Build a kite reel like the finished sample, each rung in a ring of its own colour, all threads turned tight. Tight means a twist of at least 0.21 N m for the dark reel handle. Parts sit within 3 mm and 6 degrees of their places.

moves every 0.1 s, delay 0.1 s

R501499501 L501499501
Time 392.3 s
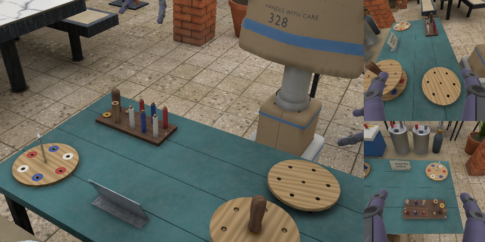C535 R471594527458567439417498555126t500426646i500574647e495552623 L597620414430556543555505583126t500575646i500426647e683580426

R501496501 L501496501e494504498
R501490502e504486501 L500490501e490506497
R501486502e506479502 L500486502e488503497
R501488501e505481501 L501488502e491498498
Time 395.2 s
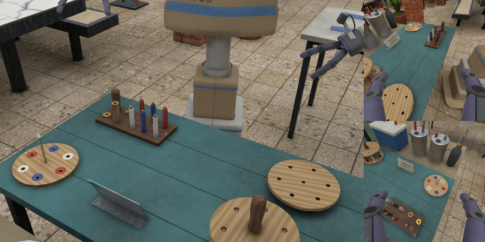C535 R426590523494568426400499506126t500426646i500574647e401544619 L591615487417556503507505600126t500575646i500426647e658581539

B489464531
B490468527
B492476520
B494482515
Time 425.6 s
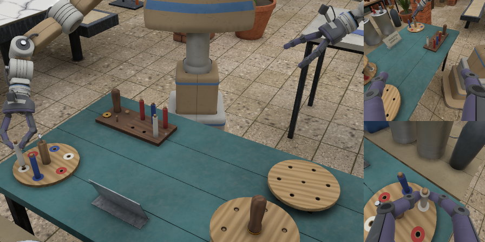C535 R381670462506565424400500492010t500487645i500513646e404606560 L587615500418556495497505600126t500575646i500426647e648580558

R502502502
R502503503
R502503502
R503505502
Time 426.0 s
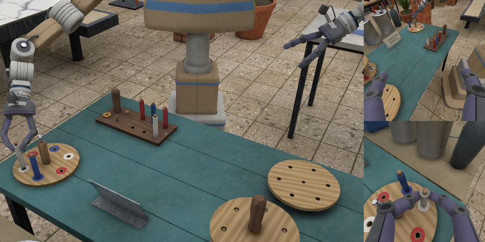C535 R381672462506565424400500491010t500487645i500513646e405605558 L587615500418556495497505600126t500575646i500426647e648580558

R503504502
R501502502
R500500503e504496495
hold
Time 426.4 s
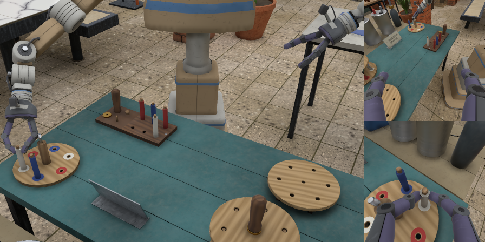C535 R381674461506564424400500492010t500487645i500514646e407604555 L587616500418556495497505600126t500575646i500426647e648581558

R502498503e499503502 L500499501
Re497507503
Re500502500
hold
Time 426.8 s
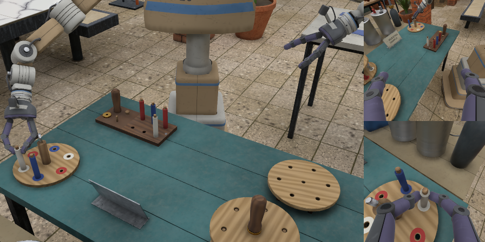C535 R381674461506565424400500492010t500487645i500514646e406605556 L587616500418556495497505600126t500575646i500426647e648581558

hold
hold
Rt500513494i500482492e498504504
Rt500501500i500498500e498504504
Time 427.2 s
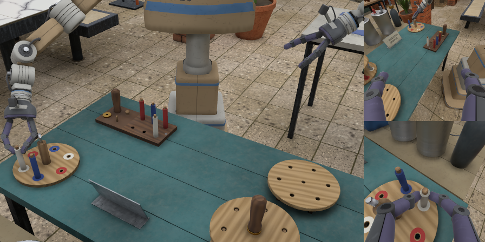C535 R381674461506565424400500492010t500487645i500514646e406605556 L587616500418556495497505600126t500575646i500426647e648581558

Rt500498500i500502500e500502501
Rt500496500i500503500e502500499
Rt500491500i500509500e502499499
R501497503t500489500i500511500e502499498
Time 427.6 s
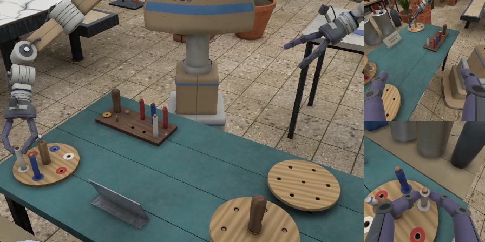C535 R381675462506565424400500492017t500484645i500517646e406606557 L587616500418556495497505600126t500575646i500426647e648581558

Rt500492500i500508500e502499498
hold
hold
hold
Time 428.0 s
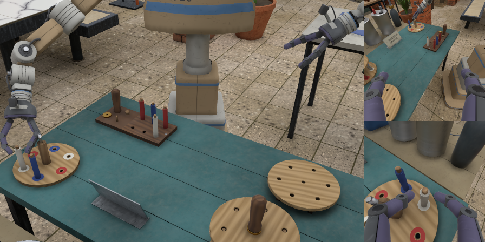C535 R381674462506565424400500492035t500474646i500526646e406606557 L587616500418556495497505600126t500575646i500426647e648581558

R502492503500499500500
R501479503500497501500
R503466504500495501500
R506456507501493500500
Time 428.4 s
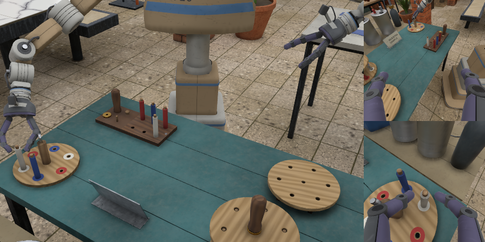C535 R381669462508565424401499489035t500474646i500526646e401607562 L587616500418556495497505600126t500575646i500426647e648581558

R514458513501491500500
R526468522501488500500
R536481530501487500500
R540490532501487500500
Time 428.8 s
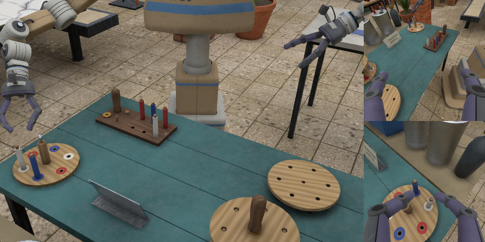C535 R389654468518566427403498475035t500474646i500526646e394608573 L587616500418556495497505600126t500575646i500426647e648581558

R541495533500488499500
R541497533500489499500
R542497533501488499500
R541497533501488499500
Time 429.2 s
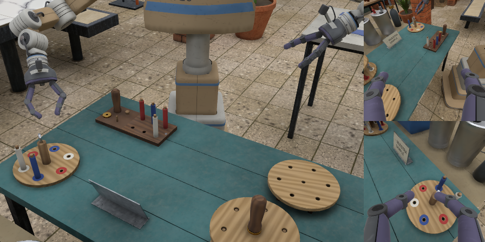C535 R407652482529567432409498459035t500474646i500526646e391613584 L587616500418556495497505600126t500575646i500426647e648581558

R541499532501489499500
R542500533501488500500
R542500533501487500500
R541500533501487499500
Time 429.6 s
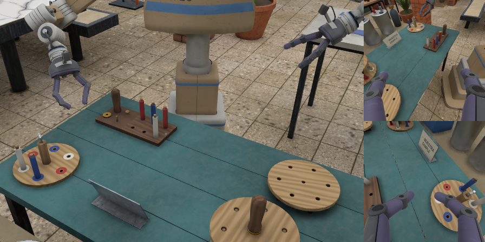C535 R425652496539568438417498445035t500474646i500526646e390615592 L587616500418556495497505600126t500575646i500426647e648581558

R541501532501487499500
R540502532501488500500
R541503533501487500500
R540503532501487500500
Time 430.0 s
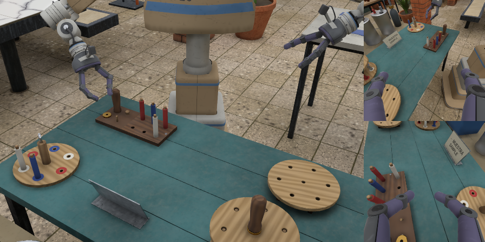C535 R443653510549569447428498431035t500474646i500526646e391617596 L587616500418556495497505600126t500575646i500426647e648581558

R540504531501487499500
R539504531502487499500e502501497
R535508529502488500500e502501496
R525515521501490500500
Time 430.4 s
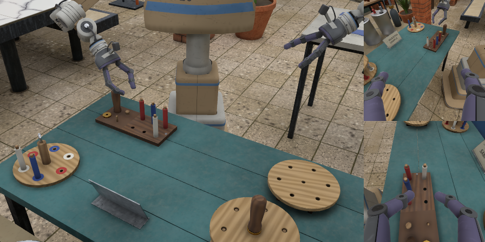C535 R460656523558570459443499418035t500474646i500526646e392619596 L587616500418556495497505600126t500575646i500426647e648581558

R515520513500491500500
R507522507500493500500
R501518503
R499509501500499500500
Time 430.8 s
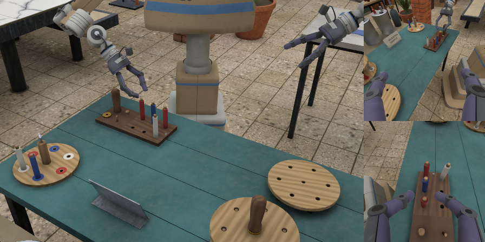C535 R467665528562571466452500412035t500474646i500526646e396623597 L587616500418556495497505600126t500575646i500426647e648581558

hold
hold
R499505500t500504500i500496500
R499511500
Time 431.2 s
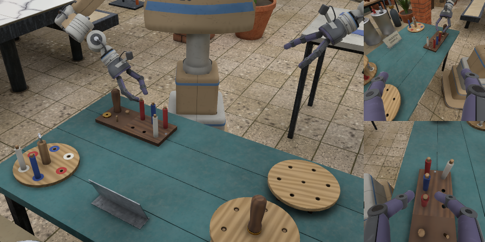C535 R466666528562571466453500412035t500474646i500526646e396624597 L587616500418556495497505600126t500575646i500426647e648581558

R499512500i500496500
R499510500500500500500t500504500i500496500
R499508501i500496500
R499506501t500504500i500496500
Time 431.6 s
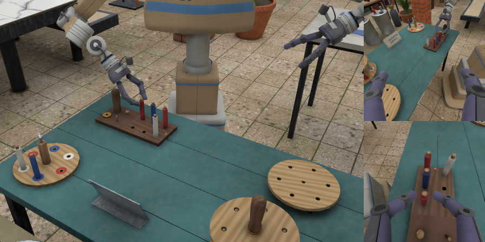C535 R466672527562571467453500412025t500479646i500521646e397625598 L587616500418556495497505600126t500575646i500426647e648581558

Rt500504500i500496500
R500499501i500496500
R500491501t500504500i500496500
R499484500500501500500t500504500i500496500
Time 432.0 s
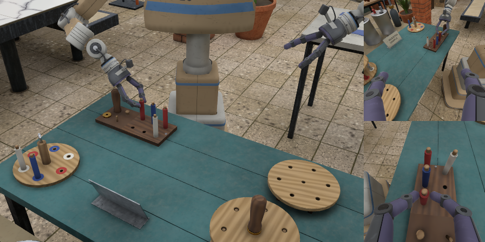C535 R466673527562571467453500412016t500484646i500516646e397625598 L587616500418556495497505600126t500575646i500426647e648581558

R494480494500506500500i500496500
R488481486500512500500t500504500i500496500
R482486478500516500500t500504500i500496500
R476491472500518500500i500496500
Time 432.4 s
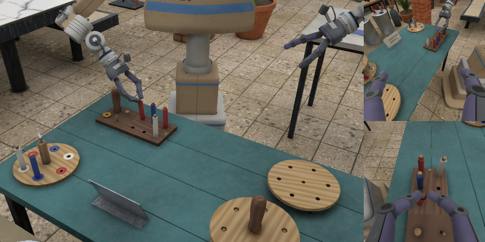C535 R462665523558571459442500418007t500488646i500512646e395623597 L587616500418556495497505600126t500575646i500426647e648581558

R474494469500519500500t500504500i500496500
R474495468500519500500t500504500i500496500
R475495469500519500500i500496500
R475496470499519500500t500503499i500494498
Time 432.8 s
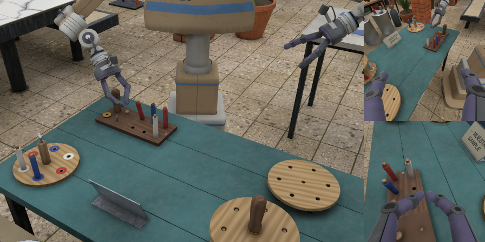C535 R451663508545571445422501437000t500493646i500508647e396623594 L587616500418556495497505600126t500575646i500426647e648581558

R475496470499519500500t500512494i500481490
R475497469500519501500t500515493i500478488
R476498469500519501500t500507497i500489495
R476498469499519501500t500501499i500497499
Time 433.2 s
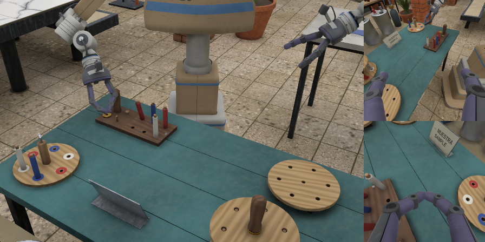C535 R439662494527571435408501462000t500495645i500506646e400625588 L587616500418556495497505600126t500575646i500426647e648581558

R475499469499519500500i500497499
R475500469500519500500t500501499i500497499
R475501469500519501500
R475501468499519501500e522507479
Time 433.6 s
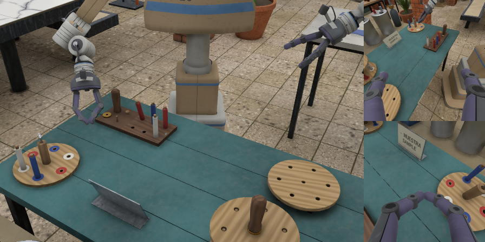C535 R428663480508571430401501489000t500493645i500506646e405626580 L587616500418556495497505600126t500575646i500426647e648581558

R475501468499519501500
R476502469500520501500
R478502472500519501500 L499499502
R482504477499518501500
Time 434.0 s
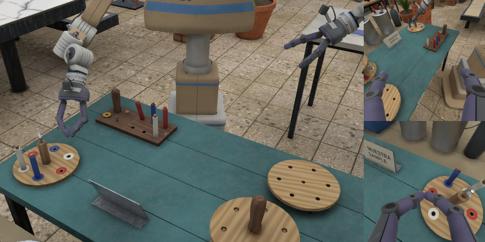C535 R417664466488571431402500517000t500493645i500506646e413626570 L587616500418556495497505600126t500575646i500426647e648581558

R487510484499513501500i500497498
R492515491499508500500
R495510496
R498503500
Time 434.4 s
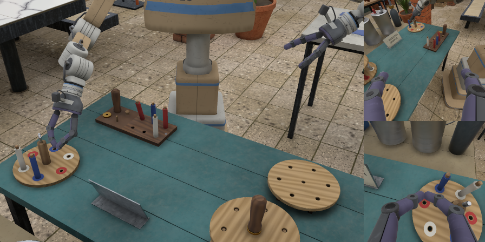C535 R411670459477571434406501534000t500493645i500506646e416625565 L587616500418556495497505600126t500575646i500426647e648581558

Ri500497499
hold
R500498501
hold
R501491502500498500500t500500499i500499499
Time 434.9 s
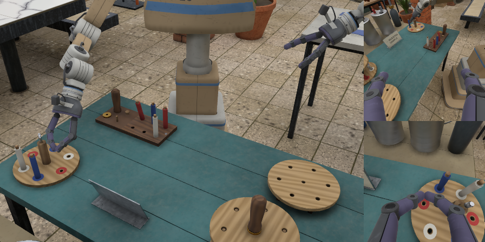C535 R411670459476571433406500534000t500493645i500507646e416625565 L587616500418556495497505600126t500575646i500426647e648581558

R502479504500495499500t500492500i500507500
R504475509501490498500t500483501i500517501e493497502
R508481514501486497500t500482501i500519501e492499505
R512488520501483497500e492502509
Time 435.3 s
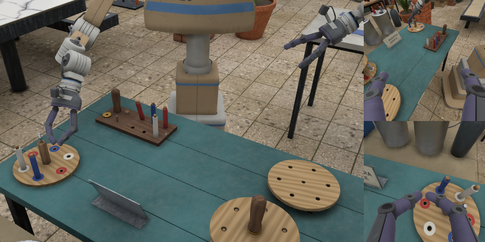C535 R413662461485571432403502524019t500481646i500516646e413625567 L587616500418556495497505600126t500575646i500426647e648581558

R517494525501482496500i500507500e493503511
R519497528501482496500t500499500i500502500
R520497529502481496500
R520497529502481496500
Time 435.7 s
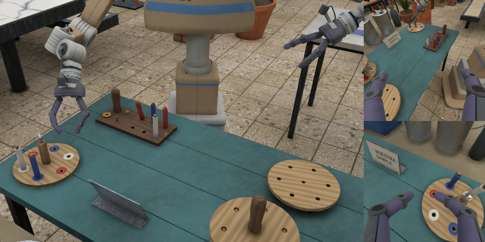C535 R421660471506572431400506498036t500473646i500526647e410627573 L587616500418556495497505600126t500575646i500426647e648581558

R520498529502480495500
R520499529502480495500
R521498528501481496500e486493507
R521499529501482496500e482489509
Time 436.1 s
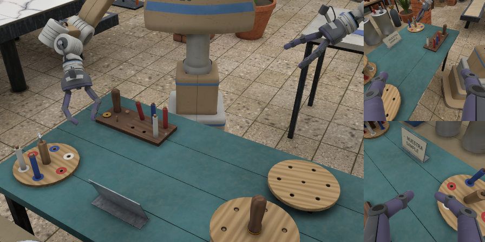C535 R430659483529572437405512471036t500473646i500526647e405626578 L587616500418556495497505600126t500575646i500426647e648581558

R523500532502482496500e481488511
R526501535502483496500e482489514
R530503539501485496500e484492518
R532504543501486496500e488495519
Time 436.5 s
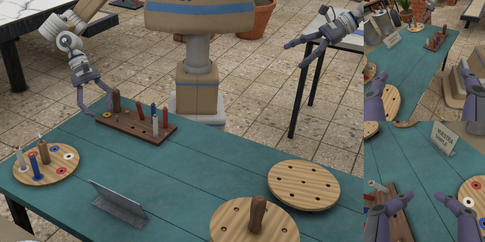C535 R441660497546572448416517449036t500473646i500526647e397622585 L587616500418556495497505600126t500575646i500426647e648581558

R533505544501486497500e494500518
R533506543501486497500
R532506541501486496500
R526507534501488497500
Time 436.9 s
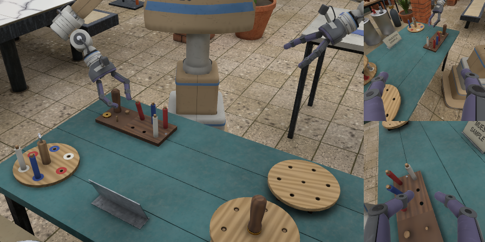C535 R456662515558570459428520433036t500473646i500526647e396623593 L587616500418556495497505600126t500575646i500426647e648581558

R517511522501492498500
R508510511501496498500
hold
R500500502500499500500
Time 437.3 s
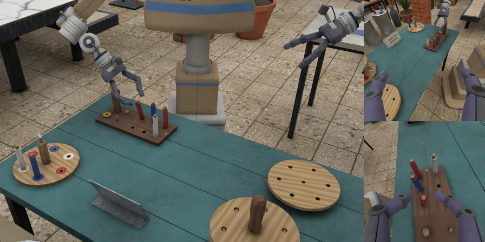C535 R463667523564569466436523427036t500473646i500526647e397625596 L587616500418556495497505600126t500575646i500426647e648581558

hold
hold
R500505502t500505500i500495500
R501511503499500500500
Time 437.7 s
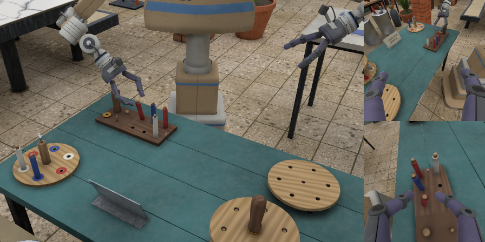C535 R462667523564569466436523426036t500474646i500526647e397625596 L587616500418556495497505600126t500575646i500426647e648581558

R501511503t500505500i500495500
R501510504t500505500i500495500
R501508503t500505500i500495500
R500505502t500505500i500495500
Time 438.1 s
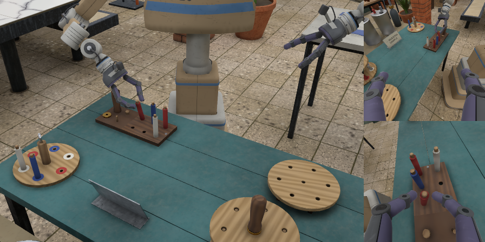C535 R463672524564569466437522426023t500481646i500520647e399627598 L587616500418556495497505600126t500575646i500426647e648581558

R500502501t500505500i500495500
Rt500505500i500495500
Rt500503500i500494500
R499497501t500508497i500487495
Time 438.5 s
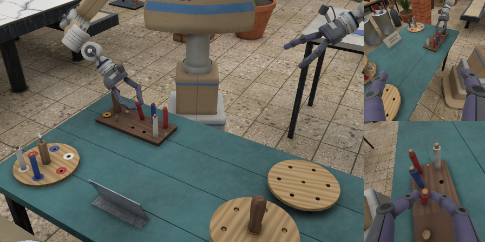C535 R463673524564569466436522426014t500485647i500516647e399627598 L587616500418556495497505600126t500575646i500426647e648581558

R498491500t500516492i500475487
R496483497499501500500t500523487i500467480
R490479488499504501500
R483479479500508501500t500523488i500467481
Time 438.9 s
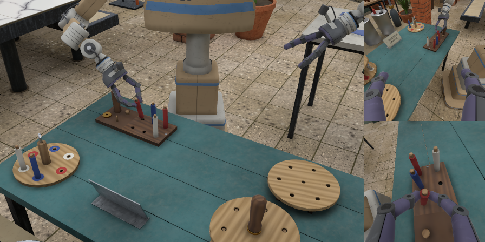C535 R462669523563569464435522427010t500487645i500513646e397625597 L587616500418556495497505600126t500575646i500426647e648581558

R476484471500511502500
R470490464499512502500
R468494461499512502500
R468495460499513503500
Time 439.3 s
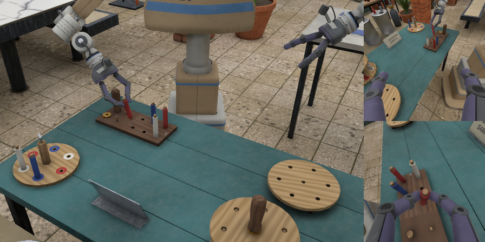C535 R451663509555570455424520438010t500487645i500514646e396622590 L587616500418556495497505600126t500575646i500426647e648581558

R468495460499513503500
R469496462499513503500
R474498468499515503500
R479498473499518504500
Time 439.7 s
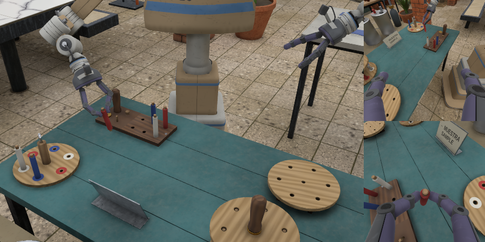C535 R437662491543571445413516454010t500487645i500514646e398620582 L587616500418556495497505600126t500575646i500426647e648581558

R481499477499518504500
R482500477499518504500
R482500477499518504500
R482500477498518504500
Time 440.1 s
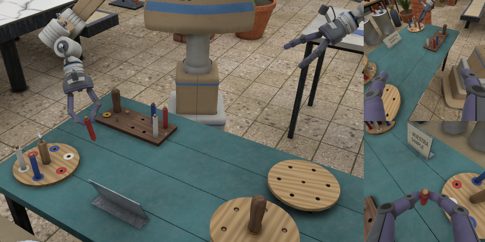C535 R427663480523573435403511478010t500487645i500514646e401621577 L587616500418556495497505600126t500575646i500426647e648581558

R482501476498519504500e518510487
R482502476499519504500e525513485
R483501477499518504500e525510484
R483502477499518504500
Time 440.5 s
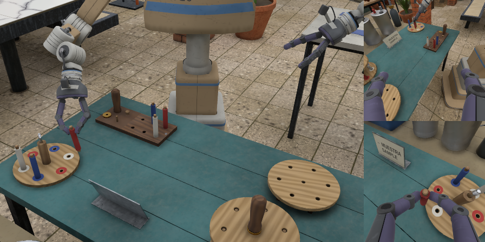C535 R419664469501573431400506505010t500487645i500514646e410625571 L587616500418556495497505600126t500575646i500426647e648581558

R485502480499518504500
R489503485499516504500
R492510490498513503500
R494515493498509502500
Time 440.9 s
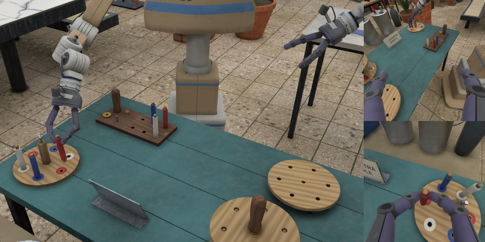C535 R412665460481572433404501529010t500487645i500514646e415625566 L587616500418556495497505600126t500575646i500426647e648581558

R496511497
hold
hold
hold
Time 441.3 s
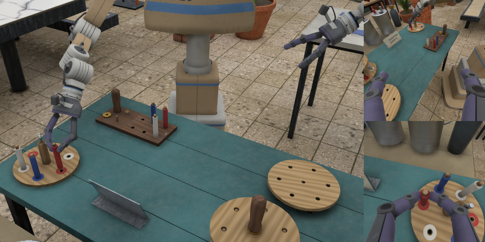C535 R411670459476571433406500534010t500487645i500514646e416625565 L587616500418556495497505600126t500575646i500426647e648581558

hold
hold
hold
R500499502
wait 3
R500499502500500501500
R500501502500500502500t500522489i500466480
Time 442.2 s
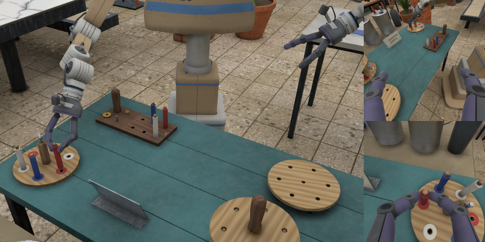C535 R411670459476571433406500534010t500487645i500514646e416625565 L587616500418556495497505600126t500575646i500426647e648581558

R500502502
R500503501
R500504501
R500504501
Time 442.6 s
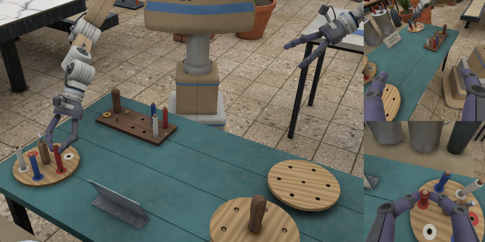C535 R411672459475570433406498534010t500487645i500513646e416625565 L587616500418556495497505600126t500575646i500426647e648581558

R500504502
R500504502
R499503501
R499502501
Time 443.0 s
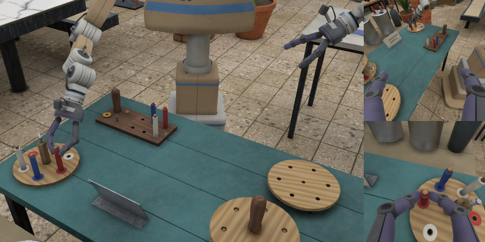C535 R411674459475570433406498534010t500487645i500513646e417626565 L587616500418556495497505600126t500575646i500426647e648581558

hold
R500500502
hold
hold
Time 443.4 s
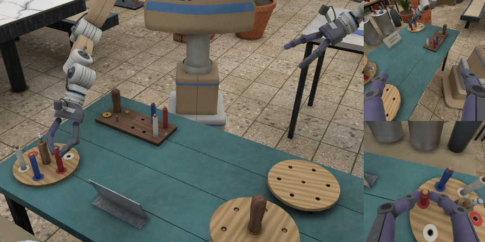C535 R411674459475570433406498534011t500487646i500514647e417626565 L587616500418556495497505600126t500575646i500426647e648581558

Rt500515494i500477489
Rt500504499i500494498
Rt500499500i500501500
Rt500497500i500503500
Rt500493500i500506500
Rt500487500i500512500
Rt500490500i500510500
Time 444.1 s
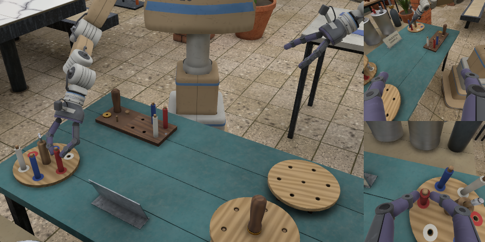C535 R411675459475570433406498534021t500481646i500518647e417626565 L587616500418556495497505600126t500575646i500426647e648581558

Rt500495500i500505500
hold
hold
R499494501
R499482501500497500500
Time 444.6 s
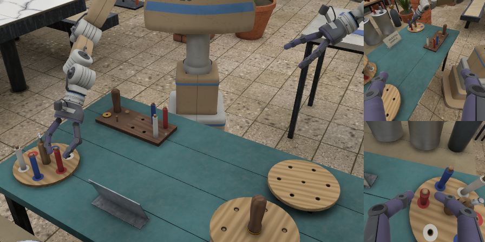C535 R411674459475570433406498534036t500474646i500526647e417626565 L587616500418556495497505600126t500575646i500426647e648581558

R502470504500493500500e491495501
R511466510499490500500e489498506
R520469517498487499500e494505511
R531480526499485499500e503515517
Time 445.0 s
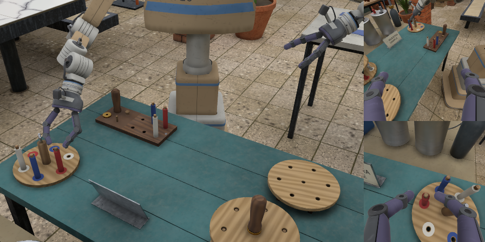C535 R415663462482569430403499523036t500474646i500526647e413626569 L587616500418556495497505600126t500575646i500426647e648581558

R539488532499484499500e507518520
R541492533498483499500e505515519
R543494533498483499500e504511518
R543495533499483499500e503509515
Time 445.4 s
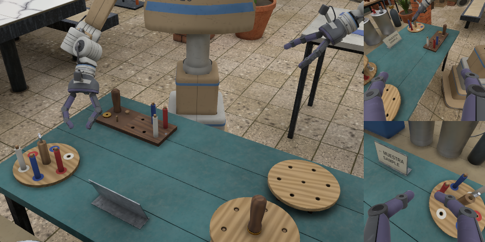C535 R432657474500567426400500500036t500474646i500526647e415633578 L587616500418556495497505600126t500575646i500426647e648581558

R543495534499483499500
R544497535499482499500
R544498534499482498500
R544499534499482498500
